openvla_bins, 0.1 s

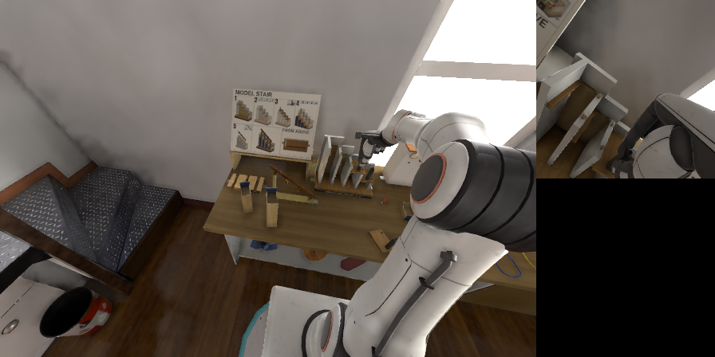R 424 -81 811, 3 67 74, 23 -72 65, 1, tips 21 50 176, 24 80 178, 9 64 89, -14 61 79, -31 60 72. Base. Camera 718, 0 -70 -71

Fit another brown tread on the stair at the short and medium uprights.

128 128 128 128 128 128 4 128 127 128 127 129 128 128 128 128 128 128 128 128 128 128 128 128 128
